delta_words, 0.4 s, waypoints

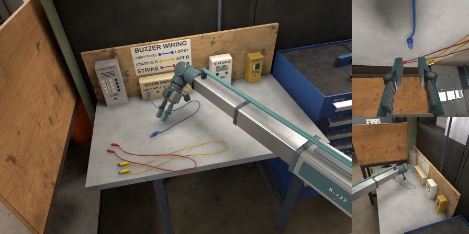R -131 742 872, -52 75 -42, 60 -4 -80, 26. Base. Camera 824, -6 65 76, 100 9 0

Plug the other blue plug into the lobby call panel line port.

R left 34 down 61 near 28 tipaway 4 ccw 4 tipright 2 B500500500
